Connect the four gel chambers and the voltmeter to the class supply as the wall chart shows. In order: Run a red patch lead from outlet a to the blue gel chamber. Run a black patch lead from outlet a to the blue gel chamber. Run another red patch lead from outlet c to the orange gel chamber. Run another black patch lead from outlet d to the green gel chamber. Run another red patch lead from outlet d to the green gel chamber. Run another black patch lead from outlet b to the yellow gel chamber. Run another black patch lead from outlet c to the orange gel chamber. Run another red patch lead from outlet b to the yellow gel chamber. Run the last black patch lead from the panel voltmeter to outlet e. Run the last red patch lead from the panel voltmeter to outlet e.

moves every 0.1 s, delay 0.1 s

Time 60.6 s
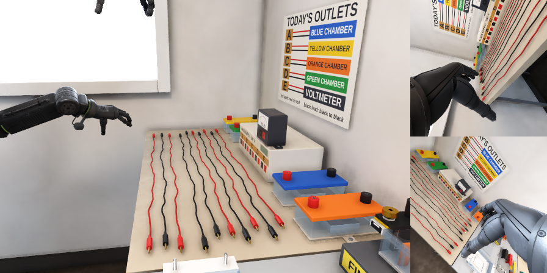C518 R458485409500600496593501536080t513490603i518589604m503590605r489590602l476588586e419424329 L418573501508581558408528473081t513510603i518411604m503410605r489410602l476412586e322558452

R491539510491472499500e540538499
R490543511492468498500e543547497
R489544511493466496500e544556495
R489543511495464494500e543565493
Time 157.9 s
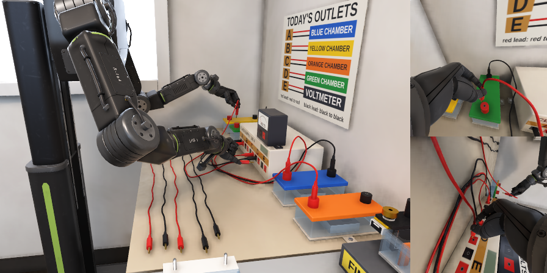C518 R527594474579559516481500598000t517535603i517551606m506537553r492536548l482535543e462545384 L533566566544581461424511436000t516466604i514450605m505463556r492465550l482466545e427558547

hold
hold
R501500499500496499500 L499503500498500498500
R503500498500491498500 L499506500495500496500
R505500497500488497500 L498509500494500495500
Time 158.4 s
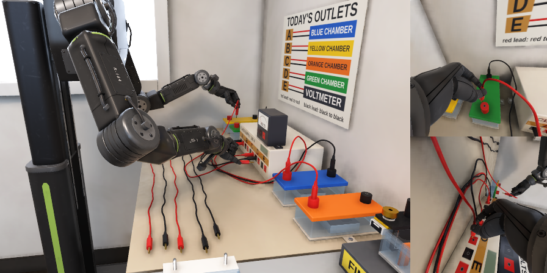C518 R527594474579559516480500598000t517535603i517551606m506537553r492536548l482535543e462545384 L533566566545580461424511436000t516466604i514450605m505463556r492465550l482466545e427558547

R506500496501488497500 L498510500493500494500
R506500496501491498500 L498509499
R506499498 L498508500
R506499499 L499506500
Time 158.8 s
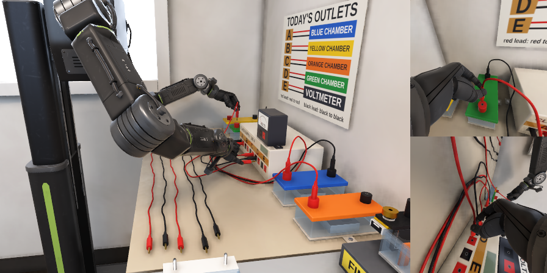C518 R529594474578556527468500595000t517535603i517551606m506537553r492536548l482535543e471538381 L533569565549575455424511435000t516466604i514450605m505463556r492465550l482466545e425558546

R506499500 L499505500
R506500501 L499506500
R505500501 L499506500
R503499501
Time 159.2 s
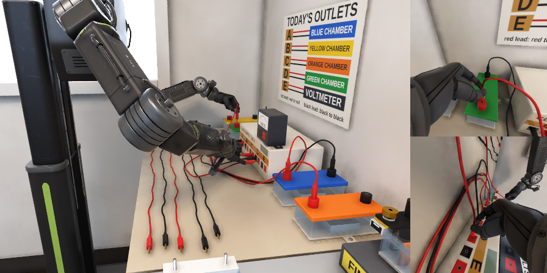C518 R532594474578556528466500594000t517535603i517551606m506537553r492536548l482535543e474535382 L533571565550574455425511435000t516466604i514450605m505463556r492465550l482466545e424559545

hold
hold
hold
L499502499
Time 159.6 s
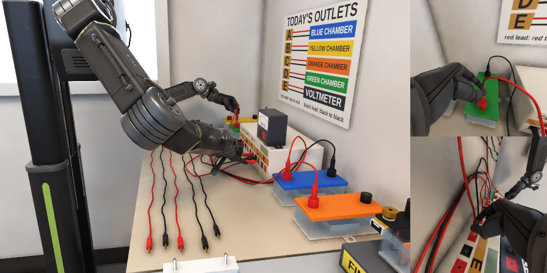C518 R532594474578556528466500594000t517535603i517551606m506537553r492536548l482535543e475535382 L533572565550574455425511435000t516466604i514450605m505463556r492465550l482466545e424559545

L499503499
hold
L499502500
hold
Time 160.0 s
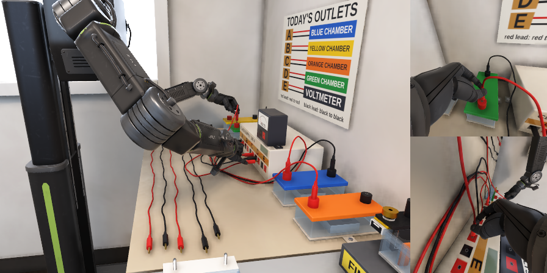C518 R532594474578556528466500594000t517535603i517551606m506537553r492536548l482535543e475535382 L533572565550574455425511435000t517466604i514450605m505463556r492465550l482466545e424559545

hold
R501500500t497502499i498492497m499499509r500497507l500498506 L499502500t496499499i499502499m500501505r500501505l500501504
R503500501500501500500t497508497i499486495m500499506r500498505l501498505 L499503499t497494498i500507498m500501503r500500503l500500503
R504499501t498514495i500482493m500500502r500499502l500499501 L499504499t497490496i501511496m500500499r500499499l500499500
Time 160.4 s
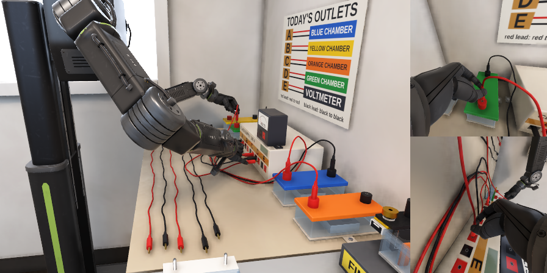C518 R533594474578556528466500594000t516534604i515550606m505536558r492534551l482534546e475535382 L533572565550574455425511435000t516467604i514450605m505464559r492466553l482467547e424559545

R505499501500502500500t500515494m500500497r500500498 L500505499t499489496i502513495m500500497r500500498l501499498
R509499502l500500498 L500509500t499487495i502514494r500500498
R512500502t500514494m500500497r500500498l501501498 L501512500i502515495m500500497r500500498l500499498
R514500502t500515494r500500498 L500513500l500500498
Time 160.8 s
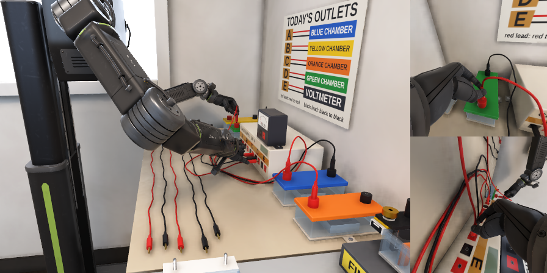C518 R534594474578556527467500595000t515534604i513549605m505536557r492534550l482534546e475535383 L533574565550574455425511435000t516466603i513451605m506464557r492466551l482466546e424559545

R514499501 L500515499r500500498l500500498
R515500501t498513494m500501498r499501498l500500498 L500516499m500499498r500499498l500500498
R517500502 L501518499
R517501502
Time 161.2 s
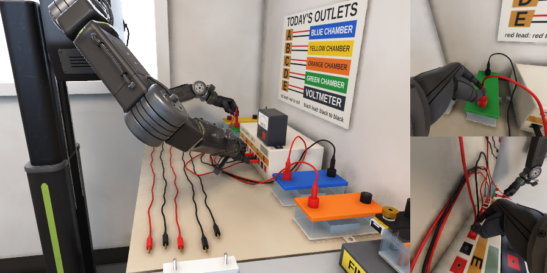C518 R535594475578556528467499594000t517535603i513549606m505537554r492535548l482534543e478534385 L532575565551573455425513435000t517466603i513451605m506463554r492465549l482466543e424559545

R516501501499501499500t498511496i503485494r500501499l500501500 Li503514494r500499499l500499499
Rt497506498i502489496r500501500 Lt497494498i502508497l500499500
Rt497503499i501491497m500500501r500500501l500500501 Lt496496499i500506498m500500502r500500501l500500501
Rm500500503r500500502l500499502 Lm500501503r500501502l501501502
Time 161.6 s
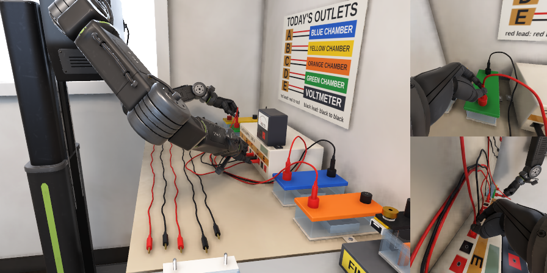C518 R536594475578556527467500594000t517536603i514550606m505537553r491536548l482535543e479534385 L532576565551573455425513435000t518465603i515450605m506462553r492464548l482465543e424559545

hold
R509501501r500500502l501499502 L502511499i500507498r500501502l501501502
R506500500 L502507500
R502500499 L502503500
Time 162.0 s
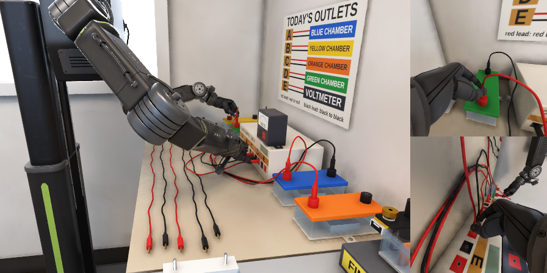C518 R536594475578556527467500594000t517535603i513551605m506537556r492535550l482534545e479534385 L532576565551573455425513435000t518465604i514449605m506463556r492465550l482466545e424559545

R498500499m500499501 L502499500
R497500499 L501497500
R497500499t498504499
Rt499506498i502490497 Lt498493497i501506498m500500501
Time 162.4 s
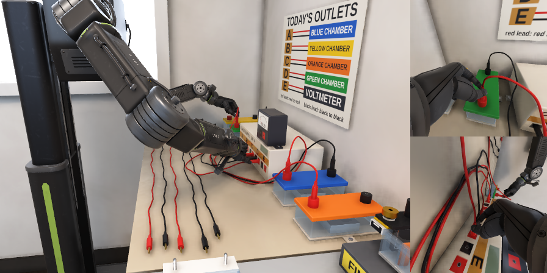C518 R536594475578556527467500595000t516534603i513550605m506536557r492535550l482534546e477535384 L533575565550574455425511435000t516467604i513451605m506463556r492465551l482466546e424559545

Rt499508497i502489496 L499499499t499491496i501507498
Rt499509497i502488496m500501499r500500499l500501499 Lt499489496i501508498m500499500r500500499
Rt500510496i502487495m500501498 Lt499489496i501509497m500499499l500499499
Rt500508497i502490497m500500499l500500499 Lt499492498i501507498m500500499
Rt500502499i501496499m500499500l500499500 Lt500498499i500502499m500501500l500500499
Rt500499500i500501500m500499501r500500501 Lt500501500i500499500m500501501r500500501l500501501
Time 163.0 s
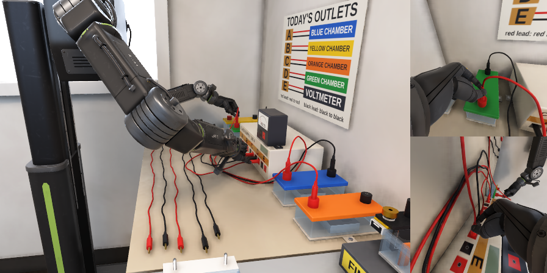C518 R536594475578556527468500595000t515535603i513550606m506537556r492535550l482534545e476535384 L533575565550574455425511435000t516467604i513451605m506463556r492465550l482466545e424559545

Rt500498500i500501500l500500501 Lt500502500i500499500
Rt500498500i500501500m500500501 Lt500502500i500498500
Rt500497500i500502499 Lt500503500i500498500
Rt500494500i500504499m500500501r500500501l501500501 Lt500503500i500497500
Rt499493501m500500502r500500502l501499502 Lt499504500m500500501r500500501l500500501
Rt498494501i499501500m500500504 Lt498504500m500500502r500500502
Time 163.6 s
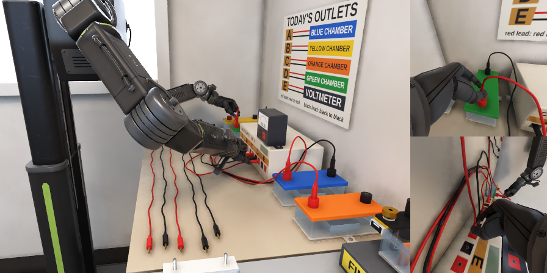C518 R535594475578556527468500595001t515531604i513554605m506536557r492535551l482534546e476535384 L533575565550574455425511435002t516470604i513447605m506464557r492465551l482467546e424559545

Rr500500502l500499503 Lt498504500m500501503r500501503l500500502
R498498499l500500501 L498498500t498503500l500500502
R491491497500502500500t499499500i500499500m500500502r500500502l500500501 L494491503502501500500m500500502
R484483494500505501500l500500501 L489482506504502500500r500500502l500501502
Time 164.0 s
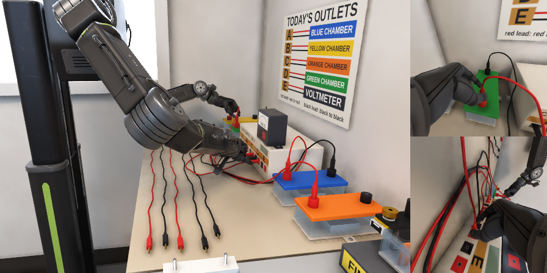C518 R535594475578556527468500595008t513525605i512555605m506536561r492535553l482533549e476535384 L533575565550574455425511435007t514475604i513446605m506464560r492466554l482467548e424559545

R477477490500511502500r500499501 L482476509510504501500m499500502
R475475484500517502500t500499500l500500501 L475475511515506502500m499500502
R476476477499522502500r500499501 L470479512519507502500m500499501
R478478471499524501500 L466485512521507503500m500499501
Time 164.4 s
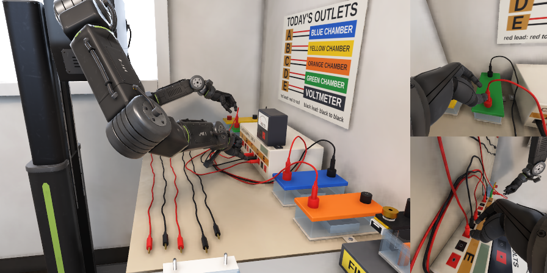C518 R529588472579558519477500597008t513524604i513555605m506536562r492534555l482533550e466540380 L528569568547579460422516439008t513476604i513446605m505464562r492466555l482468550e420558549

R481481468499525501500 L465491511522506503500
R482483466499525501500 L464496510522506503500
R484486464499526501500 L465500509522505504500
R485488462499526501500 L465503509522505504500
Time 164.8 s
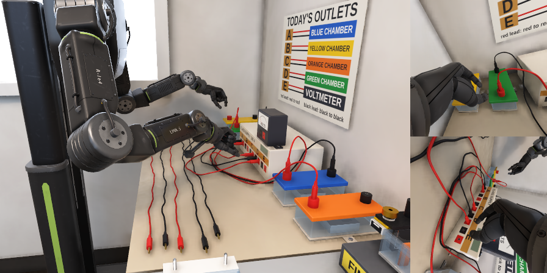C518 R523581462580560497503500600009t513524604i513555605m506536562r492534555l482533550e448546378 L517565572542588477418527450008t513476604i513446605m505464562r492466556l482468550e409556554

R485491462500526501500 L466506508522504505500
R486493462500525501500 L467508508522503506500
R487495461499525500500 L469509506522502507500
R488497461499525500500 L470510506522502508500
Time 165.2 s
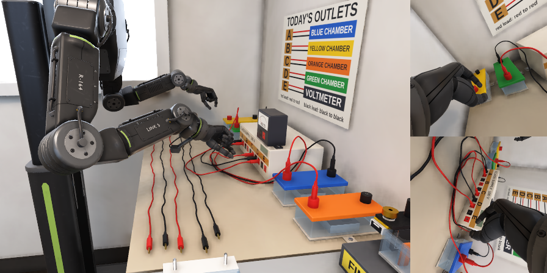C518 R518578449575561475531501595009t513524604i513555605m506536562r492534555l482533550e434549379 L506567576537593498414533462008t513476604i513446605m505464562r492466556l482468550e398554555

R488499461499525500500 L472512505522501508500
R489500461500525500500 L473513505522500509500
R489501461500525500500 L474514504521500510500
R490502461500525499500 L475514504521500511500
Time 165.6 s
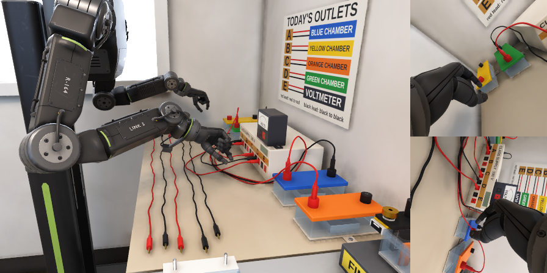C518 R514577435565561455556502583009t513524605i513555605m506536562r492534555l482533550e422550382 L496571579528594521410533471008t513476604i513446605m505464562r492466556l482468550e390553553

R490505461501525499500 L477515503520499512500
R490506461501525499500 L478516503520499512500
R491508461501525499500 L479517503519499513500
R491510461501525499500 L481517503519499513500
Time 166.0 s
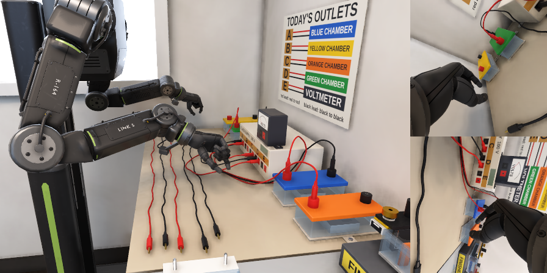C518 R511578422551562440577500564009t513524605i513555605m506536562r492534555l482533550e413551387 L488576580516589543406527478008t513476604i513446605m505463562r492466556l482468550e385552549

R492512462502524499500 L482518502519499514500
R492514463502524499500 L484519502519499514500
R493517465502524499500 L485520501518499514500
R494520467502524499500 L487521502518499514500
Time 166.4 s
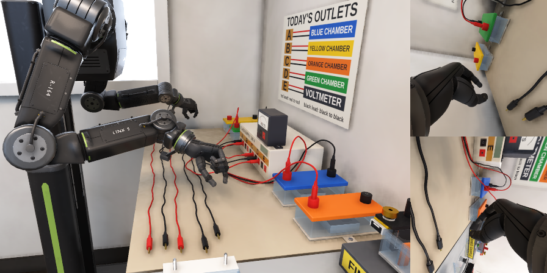C518 R508582408533563429591498541009t513524605i513555605m506536562r492534555l482533550e408552393 L481582582502579561403517482008t513476604i513446605m505463562r492466556l482468550e383553544

R495524473502520499500 L490523501514500512500
R497525480502514499500 L492523500511500509500
R498521487501508499500 L495519500506500506500
R498514493501504500500 L496513500503500503500
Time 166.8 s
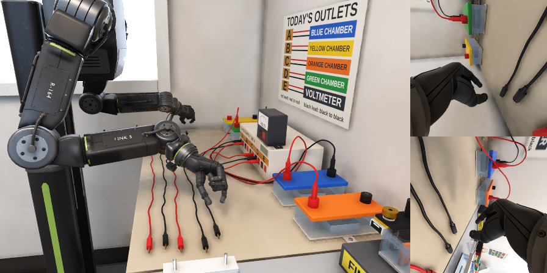C518 R506589398517564425598496519009t513524605i513555605m506536562r492534555l482533550e406555399 L477589583492567574402506483008t513476604i513446605m505463562r492466556l482468550e384554540

R499507496500502500500 L498506500502500502500
L499503500
hold
hold
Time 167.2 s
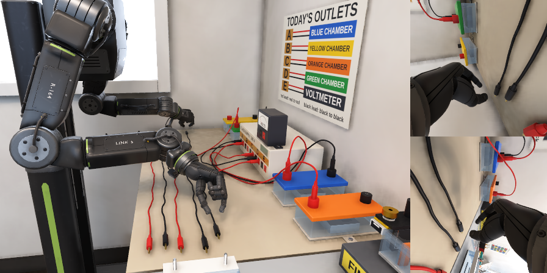C518 R505592396514564425599496515009t513524605i513555605m506536562r492534555l482533550e407555400 L476592583490564576401504484008t513476604i513446605m505463562r492466556l482468550e384555539

hold
hold
hold
R500512500 L499511500
R500523500 L500523501
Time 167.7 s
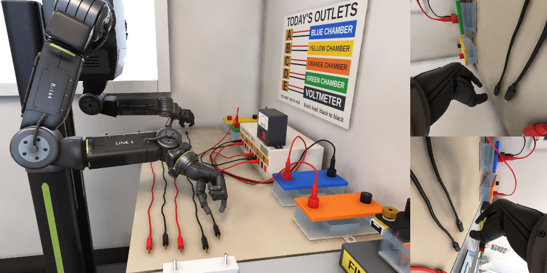C518 R505592396514564425599496515009t513524604i513555605m506536562r492534555l482533550e407555401 L476592583489564576401503483008t513476604i513446605m505463562r492466556l482468550e384555538

R500528500500499500500 L500527500
R500524500e503501500 L500524500
R500516501 L499516500
R500509500 L500510500500501500500
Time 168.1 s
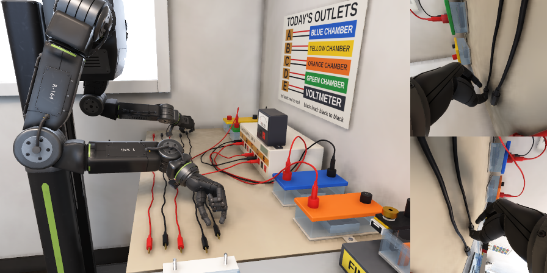C518 R506601396514564425599496516009t513524605i513555605m506536562r492534555l482533550e407556402 L476600583489564576401503483008t513476604i513446605m505463562r492466556l482468550e386556537

R500505500
hold
hold
hold
Lt500501501
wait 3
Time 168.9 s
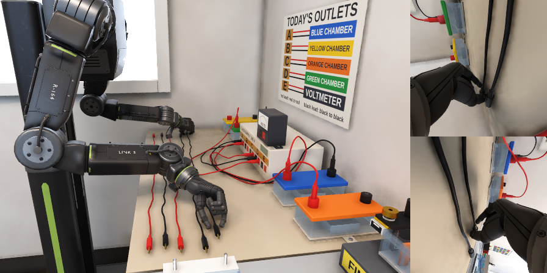C518 R506602396515564425599496516009t512524604i513555605m506536562r492534555l482533550e408556401 L477602583490564576401503484009t512476605i513446605m505463562r492466556l482468550e386556536

Rt502500500
hold
Rt501505500i500496500 Lt501494500i500504500
R500500499 L500500501
Rt501505500i501495500 Lt501493499i500504500
Rt501505500i501495500 L501500501t501497499
R500500499t501504499i500496499 Lt501494498i501505498m500500499r500500499
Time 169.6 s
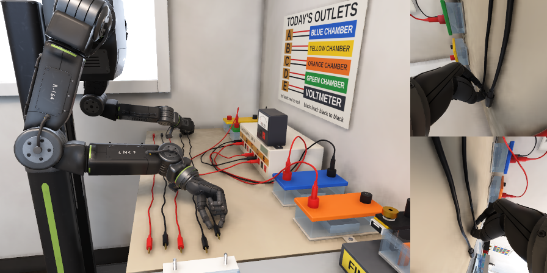C518 R506602396515564425599496516003t512528604i513551605m506536562r492534555l482533550e408556401 L476602584490564576401503484002t512471605i513449605m505463562r492466556l482468550e386556537

Rt502508497i501492497m500500498r500500498l500500498 Lt501493498i501507498m500500497r500500497l501499498
R500499499t501505498i500496498m500500497l501500498 L500498500
R500495500t501505499r500500497 L500495500m500500497
R500494500m500500497l501500498 L499494500t500494498m500500497r500500498l500500498
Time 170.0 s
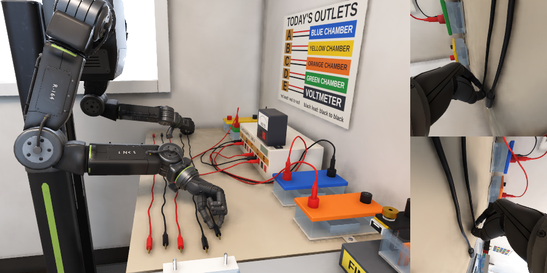C518 R506602396515564425599496516000t512530604i514548605m506536561r492534554l482533549e408556401 L477602584490564576401503484000t513469604i514451605m505463560r492466553l482467548e386556537

Rr500500498 Li501505498r500500498
Rt500504499i500496499m500500498r500500498 Li501506498m500500497r499500498l500500498
L500499500t501494498r499500498l500500498
Lt501493498m500500498r500500498
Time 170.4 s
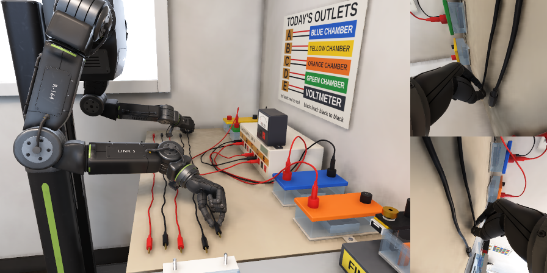C518 R506601396515564425599496516000t512531604i513548605m506536558r492534552l483533547e408556401 L477601584490564576401503484000t512468604i514452605m505463557r492466551l482467546e386556537

Ri501495499m500501499r500501499l500501499 Lm500500498r500499498l500499498
Li501507498
Lm500499498r500499499
Lt506490497i502505498
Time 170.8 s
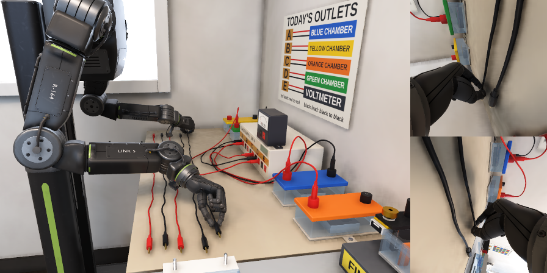C518 R506601396515564425599496516000t512531604i514548605m506537557r492534551l482533546e408556401 L477601584490564576401503484000t513468604i514451605m505463554r492466549l482466544e386556537

hold
hold
Lt502493498i500507498
Lt501494498
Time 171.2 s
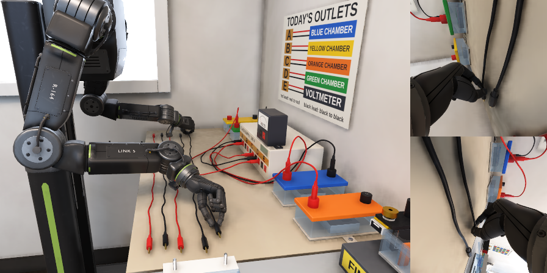C518 R506601396515564425599496516000t512531604i514548605m506537557r492535550l482534546e408556401 L477601584490564576401503484000t517466604i515450605m505462553r492465548l482466544e386556537

Lt500495498
hold
hold
hold
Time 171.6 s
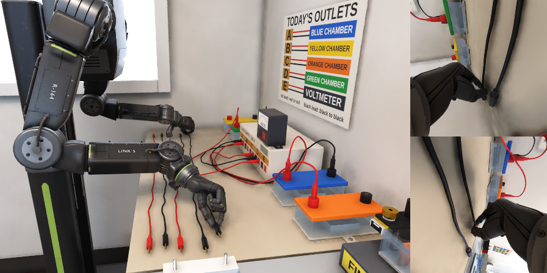C518 R506601396515564425599496516000t512531604i514548605m506537557r492535550l482534546e408556401 L477601584490564576401503484000t518467604i515451605m505462553r492465548l482466544e386556537

hold
Rt506510497i502495498
hold
hold
Rt503507497i500493498
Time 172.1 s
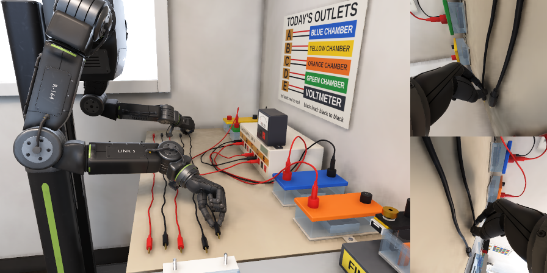C518 R506601396515564425599496516000t516532604i515549605m506537557r492535550l482534546e408556401 L477601584490564576401503484000t518467604i515451605m505462553r492465548l482466544e386556537

Rt501506498
hold
hold
hold
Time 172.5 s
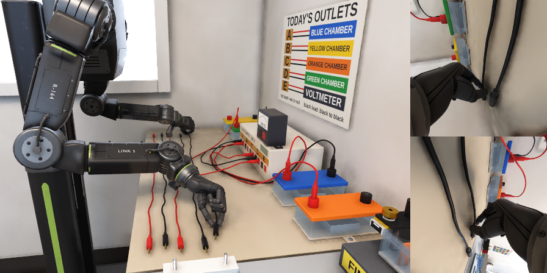C518 R506601396515564425599496516000t518532604i514549605m506537557r492535550l482534546e408556401 L477601584490564576401503484000t518467604i515451605m505462553r492465548l482466544e386556537

hold
R500485505500497500500t499507498 L503486500498499498500
R500470512500493500500t498507498 L508472500495499497500
R500460525500486500500 L518459499491498494500
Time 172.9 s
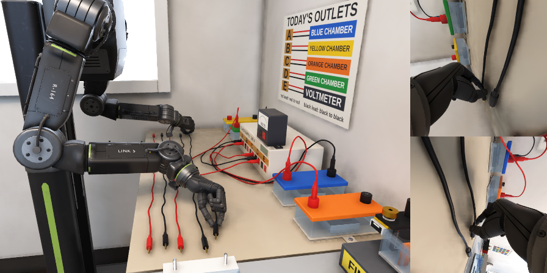C518 R506600396515564425599496516000t518532604i514548605m506537557r492535550l482534546e408555401 L477600584490564576401504484000t518467604i515451605m505462553r492465548l482466544e386556537

R499459537499481499500t498507498 L528453498486497491500t499494498
R500463547499477499500 L537453497483496489500
R501468554499476499500e504497486 L543456498482496488500
R502474558499475499500 L547461499482496488500
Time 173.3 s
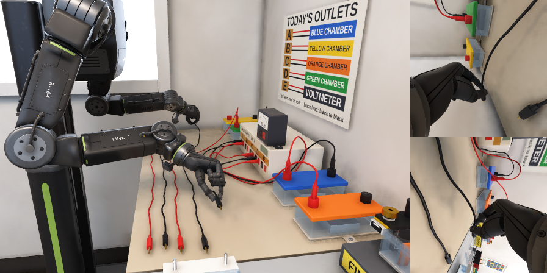C518 R506587407529564429594496534000t516532604i514549605m506537557r492535550l482534546e406553397 L485586583494574566403510480000t517467604i515451605m505462553r492465548l482466544e391557541

R502478560499475499500 L548465500481496488500e549506513
R502482561499475499500 L549468501481496488500
R502485562499474499500 L548471503481496488500
R503488562499474500500 L548473506481497488500
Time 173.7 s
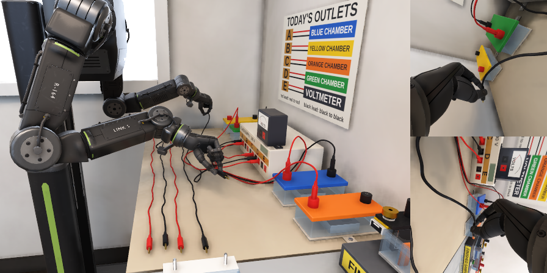C518 R508579427548562439581496559000t515532604i514549605m506537557r492535550l482534546e409554394 L501575583502587549406518472000t517467604i514451605m505462553r492465548l482466544e406559545

R503490562499474500500 L547475508481497489500
R504492563499475500500 L546476510481496489500
R504495563499475499500 L544478512481496489500
R505497563499475499500 L543479514481496489500
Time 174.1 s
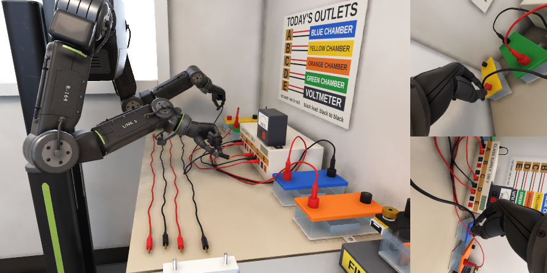C518 R509576448564561454561497579000t515532604i514549605m506537557r492535550l482534546e417556396 L517567585512595530410522464000t516467604i514451605m505462553r492465548l482466544e423558548

R505499563500474499500 L542481516480496489500
R506501563500474499500 L540483517480496489500
R506504563500474500500 L539485519480496489500
R507506562499474500500 L538487521481496490500
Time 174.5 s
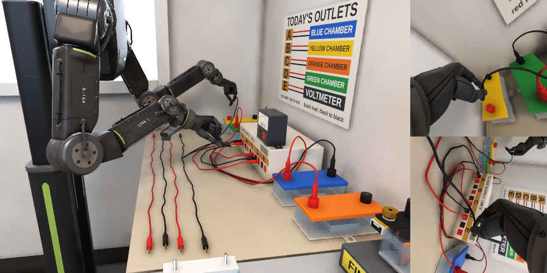C518 R511575469575560473536497593000t515532604i514549605m506537557r492535550l482534546e428559400 L532561589522597509414524454000t516467604i514451605m505462553r492465548l482466544e438554550

R508509562499474500500 L537489523481495490500
R510513560499474500500 L535492524481495490500
R511517559499475500500 L534496525480495490500
R512523555500475500500 L533502525480495490500
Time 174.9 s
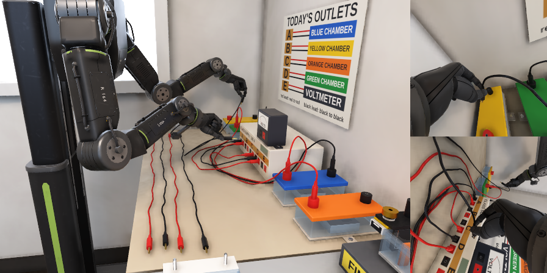C518 R514578491580560494508499600000t515532604i514549605m506537557r492535550l482534546e443559405 L545557596533594488419522445000t516467604i514451605m505462553r492465548l482466544e450547554

R513527549500476500500 L531508524481495490500
R514529538500479500500 L526514521483495491500
R513529526500483500500 L520519516486496493500
R511525515500489500500 L513519510491497496500
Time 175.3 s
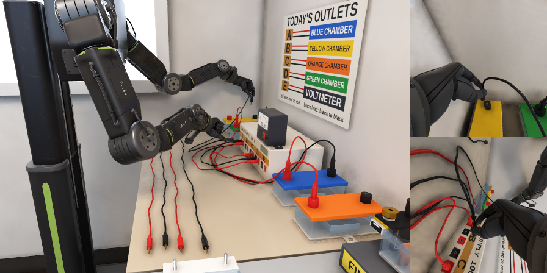C518 R517586509579559515481500598000t515532604i514549605m506537557r492535550l482534546e459556411 L556559604544585470424517437000t516467604i515451605m505462553r492465548l482466544e459538559

R508519507 L507517504
R505512502 L502511501499499499500
R502507500 L500506500
R501503500
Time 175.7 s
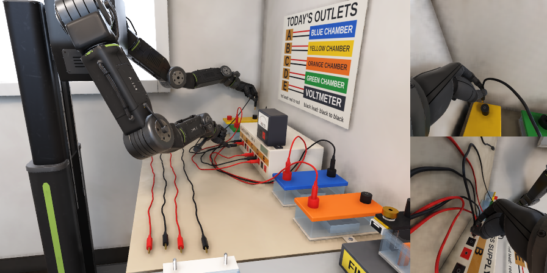C518 R520593513578559522472500596000t515532604i514549605m506537557r492535550l482534546e465554414 L560565606548580464426514434000t516467604i515451605m505462553r492465548l482466544e463533561

hold
L499500499
hold
hold
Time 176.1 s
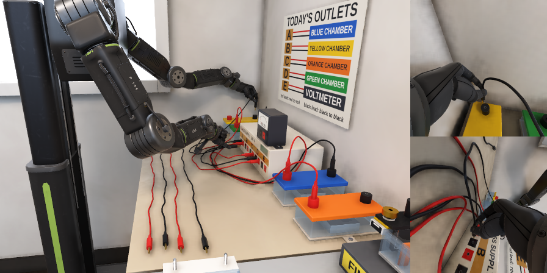C518 R521594513577559522472500596000t515532604i514549605m506537557r492535550l482534546e466554414 L560566606548580464426515434000t516467604i514451605m505462553r492465548l482466544e463533561

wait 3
L498498497
R499499498
hold
L499498498
